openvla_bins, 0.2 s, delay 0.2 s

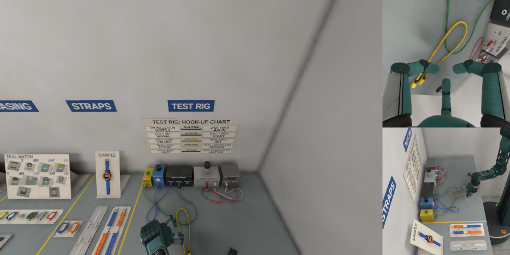R -71 522 644, 51 38 77, 65 -76 -6, 30, tips 0 -23 136, 20 12 136, -20 12 137. Base. Head 0 33. Camera 1668, 0 -84 -55

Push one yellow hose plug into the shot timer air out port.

135 133 123 126 149 146 52 128 128 128 128 128 128 128 128 128 128 128 128 128 128
